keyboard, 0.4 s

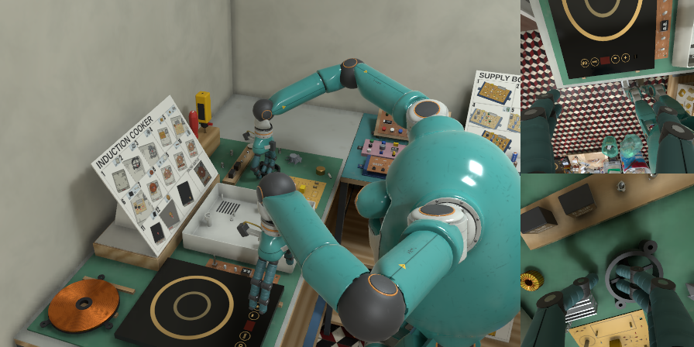R 13 949 1439, -1 100 -1, 58 1 81, 24, tips 0 -21 146, 12 20 147, -12 20 147. L 35 778 764, 1 100 1, 48 -1 88, 126, tips 0 75 145, 12 -74 147, -12 -74 147. Base. Camera 976, 0 55 83, 100 -1 0

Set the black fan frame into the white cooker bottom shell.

R> x11 thumb 0 5 0 index 0 -5 0 middle 0 -5 0
